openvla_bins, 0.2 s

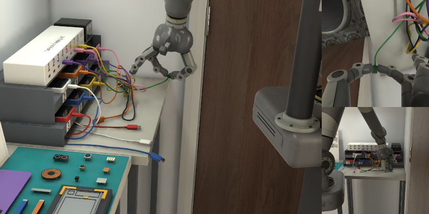R 25 -94 1524, -10 79 61, -91 -31 26, 8, tips 0 -17 159, 30 105 171, 0 14 160, -30 113 167. Base. Camera 1415, 4 -92 -39

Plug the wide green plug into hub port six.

131 117 112 130 123 132 0 128 129 127 128 126 129 128 126 127 128 127 128 128 128 128
